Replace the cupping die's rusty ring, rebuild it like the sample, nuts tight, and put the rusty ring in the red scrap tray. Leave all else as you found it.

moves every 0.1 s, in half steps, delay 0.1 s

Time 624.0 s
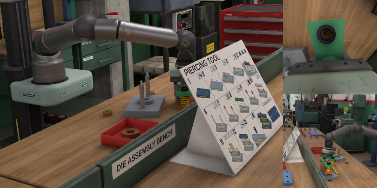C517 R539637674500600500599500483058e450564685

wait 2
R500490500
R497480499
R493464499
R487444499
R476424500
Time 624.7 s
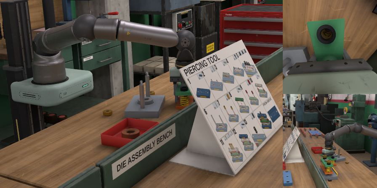C517 R538636674499600501599501483058e449563684

R465404500
R460396498
R455400498
R448410496
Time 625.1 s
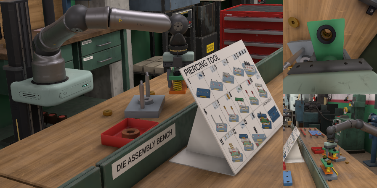C517 R531620674500600500599500483058e442553683

R443416494
R439432490
R436450484
R432468473
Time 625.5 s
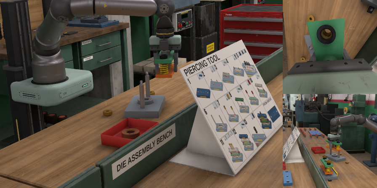C517 R519605672500600500599500483058e429543682

R430480465
R438486459
R453486462
R469484470
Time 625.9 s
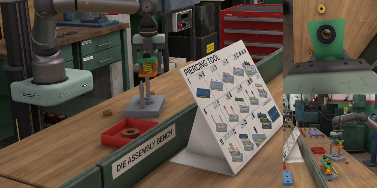C517 R505603665500600500599500483058e416539680

R481486482
R492486492
hold
hold
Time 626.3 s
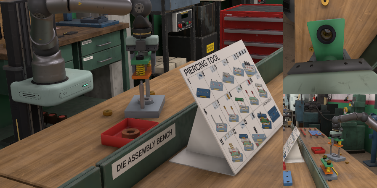C517 R500603660500600501599500483058e412539679

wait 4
R496484502
hold
hold
hold
